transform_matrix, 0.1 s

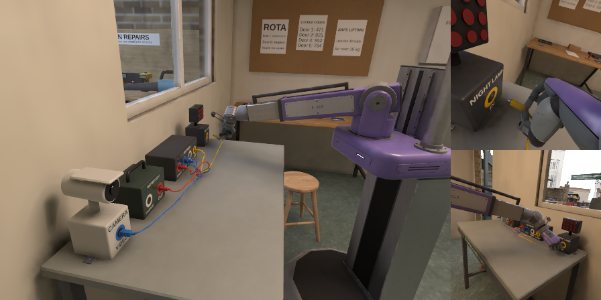R 574 -493 38, 37 -17 -91, -41 -91 0, 0, tips 17 37 105, 20 54 103, 7 32 70, -8 29 64, -18 30 57. Base. Camera 733 864 514, -13 -92 -37, -99 13 3
matrix: 0.834 -0.410 0.368 0.574 -0.374 -0.912 -0.168 -0.493 0.405 0.003 -0.914 0.038; gripper: 0.000; thumb: 0.017 0.037 0.105; index: 0.020 0.054 0.103; middle: 0.007 0.032 0.070; ring: -0.008 0.029 0.064; little: -0.018 0.030 0.057
base: 0.000 0.000 0.000

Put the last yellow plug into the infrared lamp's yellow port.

matrix: 0.834 -0.410 0.368 0.574 -0.376 -0.912 -0.164 -0.494 0.403 -0.001 -0.915 0.038; gripper: 0.001; thumb: 0.018 0.042 0.102; index: 0.020 0.052 0.102; middle: 0.007 0.033 0.076; ring: -0.009 0.029 0.067; little: -0.017 0.031 0.061
